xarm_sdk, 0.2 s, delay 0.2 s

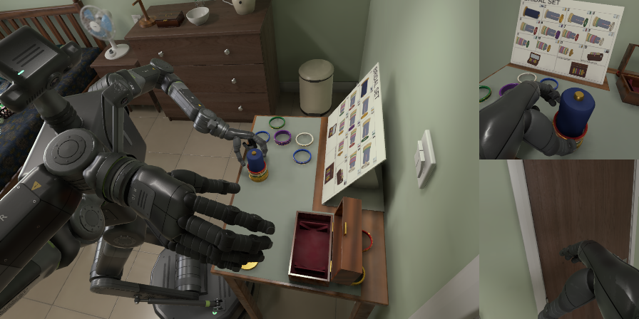R 396 -362 593, 83 1 -56, 30 -85 43, 96, tips 15 -12 123, 21 106 124, 4 106 125, -13 107 122, -28 104 102. L 394 151 73, 23 -66 -72, -97 -24 -8, 68, tips 16 -5 125, 24 -86 126, 6 -89 126, -10 -40 65, -21 -40 58. Camera 430 -557 915, -8 64 -76, 98 -9 -18
right.set_servo_cartesian([396.4, -362.1, 593.4, 142.0, -45.1, 48.4])
right.set_gripper_position(850)
right.move_thumb(14.9, -12.0, 123.1)
right.move_index(21.1, 105.6, 124.2)
right.move_middle(3.9, 106.3, 125.3)
right.move_ring(-12.6, 106.7, 121.6)
right.move_little(-28.2, 104.3, 102.2)
left.set_servo_cartesian([394.0, 151.3, 72.6, -173.3, -43.8, -80.7])
left.set_gripper_position(601)
left.move_thumb(15.8, -4.7, 124.6)
left.move_index(24.1, -85.8, 125.6)
left.move_middle(6.3, -89.3, 125.5)
left.move_ring(-9.8, -39.9, 64.9)
left.move_little(-21.3, -39.7, 58.5)

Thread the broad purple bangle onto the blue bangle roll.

right.set_servo_cartesian([395.3, -361.4, 593.9, 142.1, -45.1, 48.3])
left.set_servo_cartesian([426.9, 222.6, 78.6, -173.4, -42.9, -75.0])
left.set_gripper_position(739)
left.move_thumb(14.8, 2.3, 124.6)
left.move_index(24.1, -95.3, 125.6)
left.move_middle(6.3, -97.0, 125.5)
left.move_ring(-9.8, -39.9, 65.9)
left.move_little(-21.5, -38.6, 59.1)
